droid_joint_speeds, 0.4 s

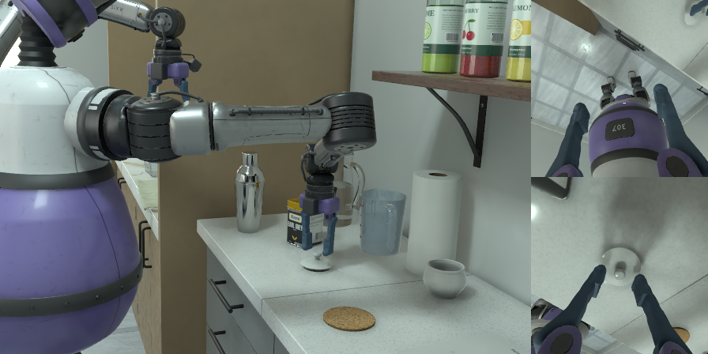R joints 97 60 -118 94 -88 68 -132, 491 -392 53, -1 -1 -100, -26 -97 1, 43. L joints 141 -1 -113 90 -37 75 -108, 373 -56 344, 0 0 -100, 0 -100 0, 100. Torso joints 301. Camera -812 -880 519, 88 42 -21, 44 -90 3

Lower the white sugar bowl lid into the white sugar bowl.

[-0.01, -0.04, -0.09, -0.03, 0.01, -0.10, 0.00, 0.58, 0.00, 0.00, 0.00, 0.00, 0.00, 0.01, 0.00, 0.00, -0.003]
